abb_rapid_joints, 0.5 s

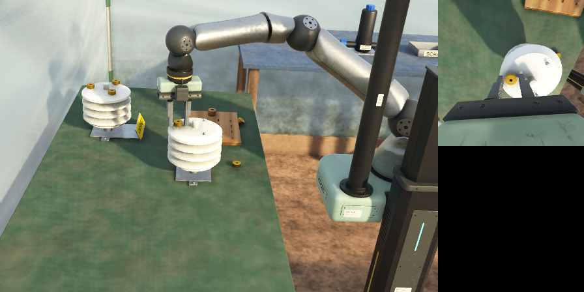R joints -60 58 68 65 -52 86 104, 40 637 163, 0 0 -100, 21 -98 0, 34. Torso joints 495. Base. Camera -1235 608 774, 88 -6 -47, -3 -100 6
MoveAbsJ [-59.6,57.9,68.0,64.8,-51.9,86.5,104.4], vmax, fine, tool0;
g_MoveTo 33.6;
Set_torso [494.7];
Set_base [0.0,0.0,0.0];

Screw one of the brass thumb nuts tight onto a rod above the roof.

MoveAbsJ [-57.8,62.7,77.2,64.7,-60.0,90.8,39.4], vmax, fine, tool0;
Set_base [-0.1,0.0,0.0];
